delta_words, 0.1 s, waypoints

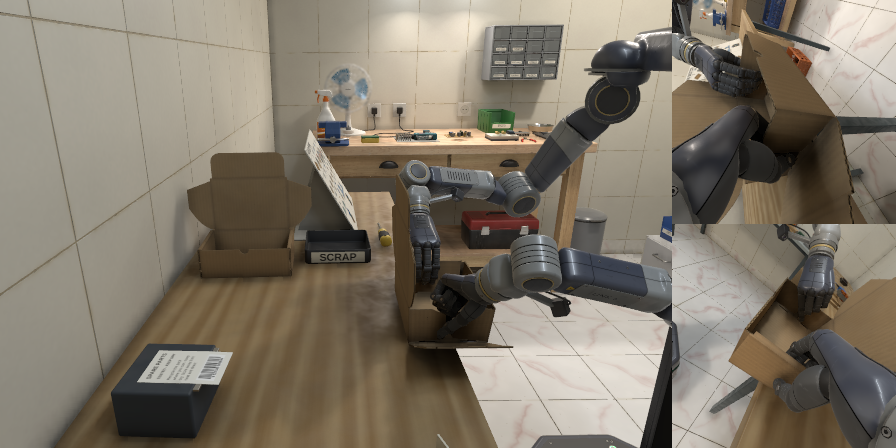R 199 452 963, 1 99 -14, 3 -14 -99, 9, tips 16 40 121, 21 65 125, 4 64 126, -12 64 122, -28 63 109. L 187 463 756, -56 83 0, 0 0 -100, 0, tips 16 -41 123, 17 -52 125, 6 -45 62, -10 -43 56, -22 -42 51. Base. Camera 1289, 0 32 95, 100 1 0

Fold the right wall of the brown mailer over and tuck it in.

R down 2 tipaway 0 open 3t500498500i500503500m500503500r500503500l500502500 L down 3 away 1 tipright 1 open 1t506465479i509537474m500500500r500500500l501501500 B500500500
